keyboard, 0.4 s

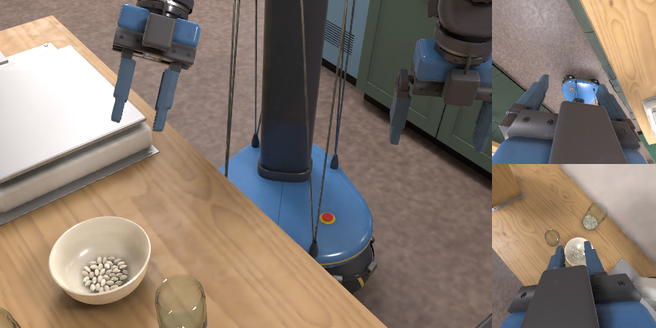R -125 423 547, -20 69 -69, -95 -32 -4, 39. L 246 464 566, 0 100 0, -99 0 13, 94. Camera 1557, 0 67 74, 100 -1 0

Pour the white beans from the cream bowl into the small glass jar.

R> f36 L> f36
